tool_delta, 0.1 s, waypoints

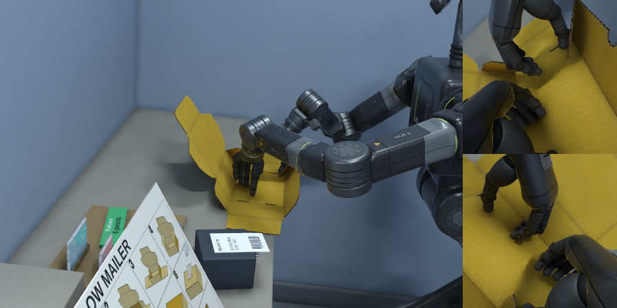R 170 647 1540, 0 100 0, -99 0 -16, 46, tips 16 17 124, 21 78 125, 4 78 125, -12 78 121, -27 80 109. L 111 663 1438, 0 100 -3, 6 -3 -100, 47, tips 15 -16 124, 21 -77 126, 4 -78 125, -12 -78 122, -28 -80 109. Base. Camera 1502, 3 37 93, 100 -8 0

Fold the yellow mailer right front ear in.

R500501500500500500501t501498500i500500500m500500500r500500500l500500500 L501503511496500500501t500500500i501498501m500499500r500500500l500500500 B500499500
